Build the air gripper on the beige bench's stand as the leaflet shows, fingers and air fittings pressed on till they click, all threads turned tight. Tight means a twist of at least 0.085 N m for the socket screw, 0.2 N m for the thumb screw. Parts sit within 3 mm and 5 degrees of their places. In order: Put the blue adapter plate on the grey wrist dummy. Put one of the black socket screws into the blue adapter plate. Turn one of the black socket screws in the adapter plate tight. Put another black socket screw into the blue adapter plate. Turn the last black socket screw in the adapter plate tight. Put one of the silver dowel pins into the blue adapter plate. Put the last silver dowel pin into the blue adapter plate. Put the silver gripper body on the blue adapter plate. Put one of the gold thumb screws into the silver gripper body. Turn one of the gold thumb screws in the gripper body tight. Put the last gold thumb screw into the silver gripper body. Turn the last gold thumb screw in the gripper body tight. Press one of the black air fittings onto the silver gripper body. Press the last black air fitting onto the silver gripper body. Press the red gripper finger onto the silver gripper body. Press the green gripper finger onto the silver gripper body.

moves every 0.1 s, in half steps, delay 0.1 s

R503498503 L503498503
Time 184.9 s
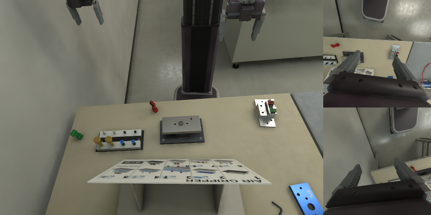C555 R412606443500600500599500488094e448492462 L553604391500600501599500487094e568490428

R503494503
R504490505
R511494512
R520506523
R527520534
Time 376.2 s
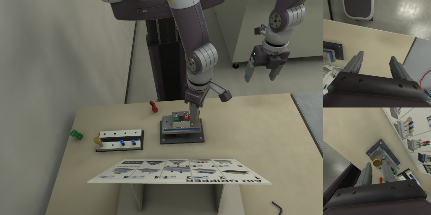C555 R517640345500600500451500413032e492528379 L575635371500600500600500500076e568510388

R498498501500424500500
R498498501500402500500
R497498503502394499500
R497498503502390499500
R498498501499390498500
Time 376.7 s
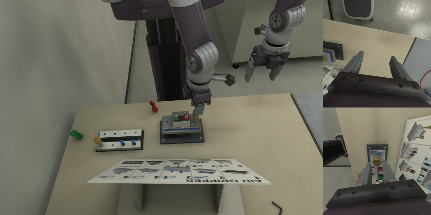C555 R517640345500600501527501404032e492527379 L575635371500600500600500500076e568510388

R498498501499390498500
R497498503502390499500
R497500503503390500500
R498500501500390500500
R498498501499390498500
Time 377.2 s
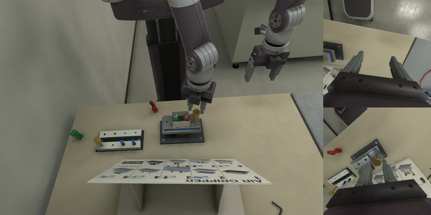C555 R517640345500600501596500473032e492527379 L575635371500600500600500500076e568510388

R497498503500390500500
R497498503500394500500
R497498503500412500500
R496498501500436500500
R487496501500462500500
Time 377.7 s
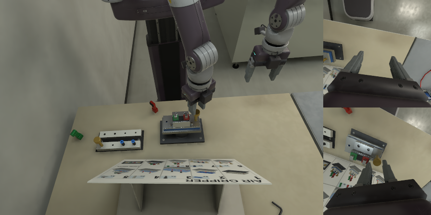C555 R517640345500600500581500559032e492527379 L575635371500600500600500500076e568510388

R475492498500480500500
R449486494500482500500
R425484491500474500500
R407484488500468500500
R396486487500464500503
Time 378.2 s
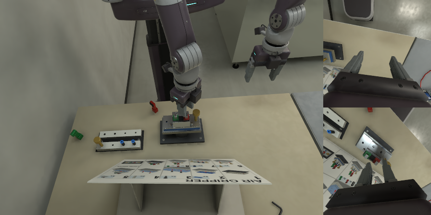C555 R505637343500600500563500577032e486523378 L575635371500600500600500500076e568510388

R393492487500462500500
R393502487501462502500
R392512486500462503500
R393520487498460501500
R393524487500460500500
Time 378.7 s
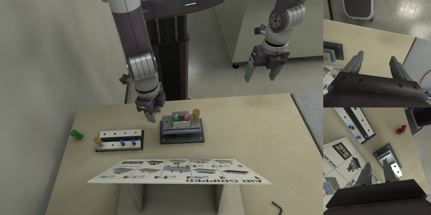C555 R477638338500600500533500594035e469520373 L575635371500600500600500500076e568510388

R393526487500462500500
R395526486498462501500
R395526486498460501500
R395526486498460501500
R395526486498462501503
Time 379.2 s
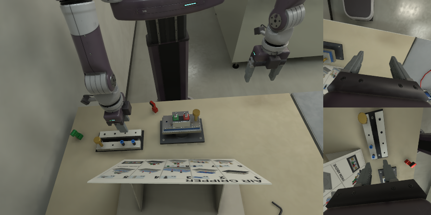C555 R449645334501600501497499600035e450526368 L575635371500600500600500500076e568510388

R396528487498462501500
R399528488498462501500
R413526489498464501500
R434526491498468504500
R459520496498478504500
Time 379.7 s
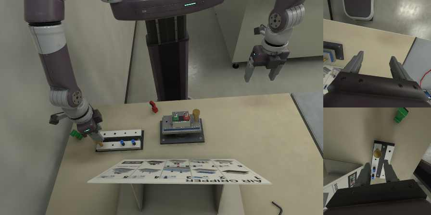C555 R424653330501600501463500593038e433535366 L574635371500600500600500500076e568510388

R480512499498486501500
R494506500
R498502501498498501500
hold
hold
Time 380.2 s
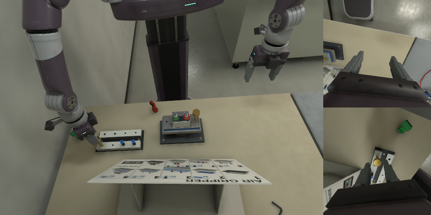C555 R420656330500600500454500589038e430540366 L575635371500600500600500500076e568510388

hold
hold
R503498500
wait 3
R500502503500500500497
R500506503
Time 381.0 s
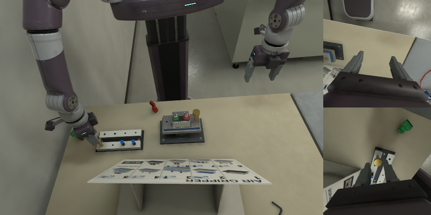C555 R420656330500600500455500589038e430540366 L575635371500600500600500500076e568510388

R500514503
R501520504
R501522504
R500518503
R500512503
